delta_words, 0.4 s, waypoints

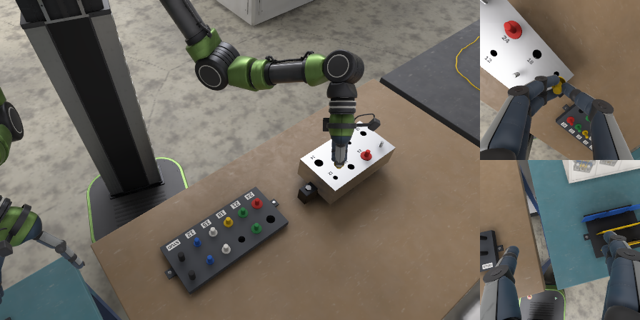R -397 692 254, 20 85 -49, -89 -6 -46, 126, tips 0 -75 146, 12 74 147, -12 74 147. L 250 721 569, 15 98 -10, -19 -7 -98, 2, tips 0 10 145, 12 -9 147, -12 -9 146. Base. Camera 896, 0 79 62, 100 0 0

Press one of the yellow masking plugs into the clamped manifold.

R right 0 L right 56 down 20 away 35 tipaway 6 ccw 3 tipleft 9 close 2t500495498i500504498m500504499 B500500500
